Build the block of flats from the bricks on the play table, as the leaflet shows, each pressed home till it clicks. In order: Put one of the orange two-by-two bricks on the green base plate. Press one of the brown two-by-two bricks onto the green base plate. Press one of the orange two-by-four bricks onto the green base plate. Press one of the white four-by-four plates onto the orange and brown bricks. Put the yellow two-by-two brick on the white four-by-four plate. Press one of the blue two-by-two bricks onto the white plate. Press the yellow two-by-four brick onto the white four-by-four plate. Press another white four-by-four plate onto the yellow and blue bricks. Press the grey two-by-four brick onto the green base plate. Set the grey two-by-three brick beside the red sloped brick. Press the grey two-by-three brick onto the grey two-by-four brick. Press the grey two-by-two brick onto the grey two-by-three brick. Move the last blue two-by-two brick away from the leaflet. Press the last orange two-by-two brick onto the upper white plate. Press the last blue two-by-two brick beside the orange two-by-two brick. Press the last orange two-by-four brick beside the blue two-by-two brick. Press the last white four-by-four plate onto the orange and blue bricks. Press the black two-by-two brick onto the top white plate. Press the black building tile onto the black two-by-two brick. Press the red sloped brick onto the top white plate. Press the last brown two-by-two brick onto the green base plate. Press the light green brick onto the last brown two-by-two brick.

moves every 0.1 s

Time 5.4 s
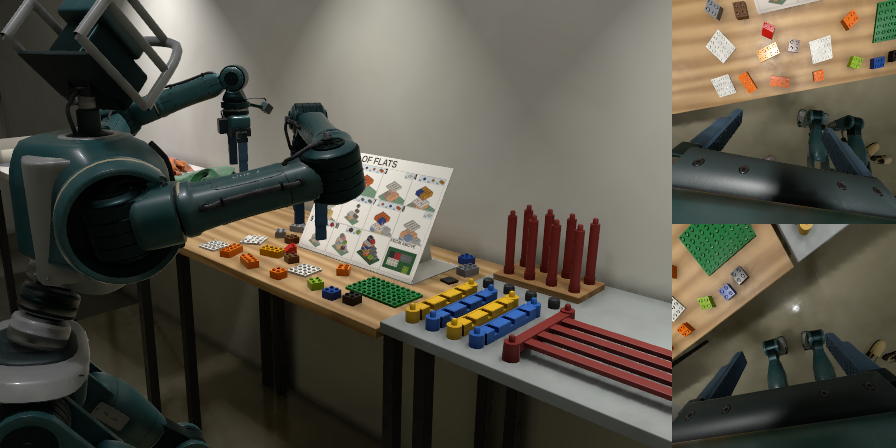C516 R486594562500600500538500408110e498550489 L437581656500600499535499406110e367550654

L490497507501496500500
L497499502501499500500
hold
hold
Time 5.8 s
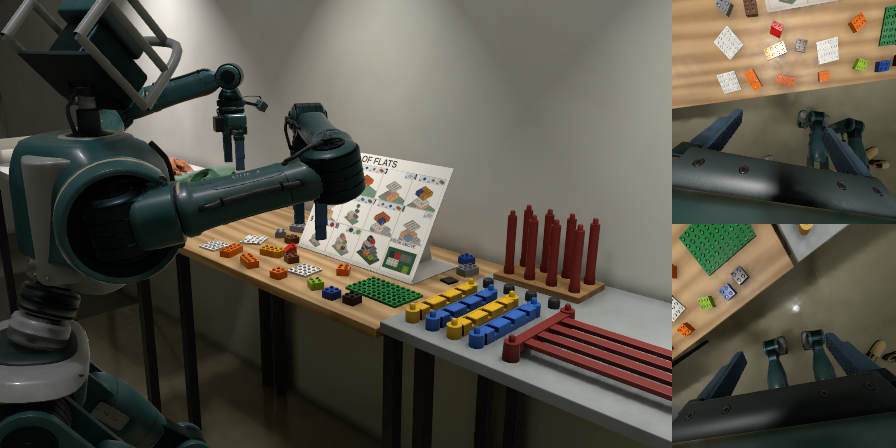C516 R486594562500600500538500408110e498550489 L435580658500600500538500408110e364547653

hold
R503497487500500499500 L506511496500498500460
R507494472500500498500 L513524490500496500460e508506503
R512491458501500498500 L519535484500493500460e511507504
